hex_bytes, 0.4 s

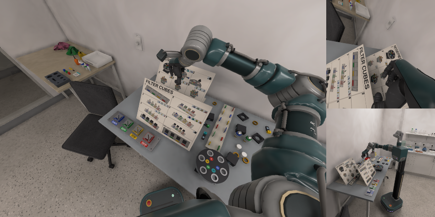R 52 331 443, 0 100 0, -29 0 96, 25, tips 16 19 106, 16 74 107, 6 43 74, -10 41 66, -21 39 59. Base. Head -14 51. Camera 678, 0 78 63, 100 0 0

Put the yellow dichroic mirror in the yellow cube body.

34175F8068057F49B9BC4800800800800800800800800800800800800800800800800800800800800
